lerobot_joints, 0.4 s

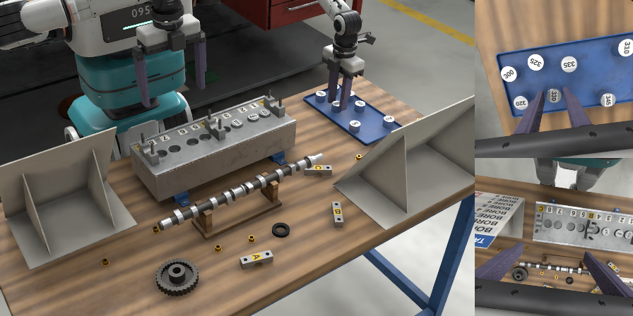R joints 117 20 -88 101 -63 96 -97, 371 -34 294, 0 0 -100, 0 100 0, 128. L joints 85 98 -101 105 86 -74 -82, 311 533 33, 0 0 -100, 100 1 0, 40. Torso joints 373. Base. Camera 1396 -513 995, -66 42 -62, 54 84 0
{"right_j1.pos": 116.5, "right_j2.pos": 19.7, "right_j3.pos": -87.6, "right_j4.pos": 100.6, "right_j5.pos": -63.3, "right_j6.pos": 96.1, "right_j7.pos": -97.1, "right_grip.pos": 100, "left_j1.pos": 84.6, "left_j2.pos": 98.4, "left_j3.pos": -101.0, "left_j4.pos": 105.4, "left_j5.pos": 86.3, "left_j6.pos": -74.2, "left_j7.pos": -82.0, "left_grip.pos": 32, "t1.pos": 372.9, "forward.pos": 0.0, "left.pos": 0.0, "turn_left.pos": 0.0}

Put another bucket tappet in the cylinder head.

{"right_j1.pos": 116.5, "right_j2.pos": 19.7, "right_j3.pos": -87.6, "right_j4.pos": 100.6, "right_j5.pos": -63.3, "right_j6.pos": 96.1, "right_j7.pos": -97.1, "right_grip.pos": 100, "left_j1.pos": 84.6, "left_j2.pos": 98.4, "left_j3.pos": -101.0, "left_j4.pos": 105.4, "left_j5.pos": 86.3, "left_j6.pos": -74.2, "left_j7.pos": -82.0, "left_grip.pos": 0, "t1.pos": 372.9, "forward.pos": 0.0, "left.pos": 0.0, "turn_left.pos": 0.0}
